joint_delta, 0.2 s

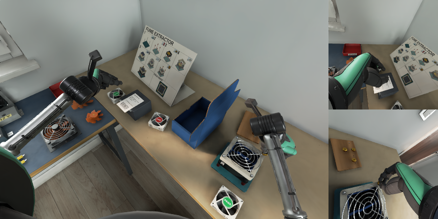R joints 7 10 -15 106 -26 -104 75, 431 -262 124, -1 -1 -100, 38 -93 0, 0, tips 15 42 123, 24 55 124, 6 56 124, -10 42 57, -22 41 51. L joints -5 46 -3 118 11 -53 106, 523 334 247, 65 -41 -64, -54 -84 0, 8, tips 15 -31 124, 15 -63 125, 7 -44 74, -10 -40 66, -21 -39 60. Torso joints 394. Base. Head 15 48. Camera 81 20 650, 64 17 -75, 26 -97 0

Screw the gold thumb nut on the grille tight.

R463555506563577569393500t501508497i499495499m500497499r500502500l500500500 L498500501503498499501501t500501500i500501500m500500500r500500499l500500499 B500500500 E499500
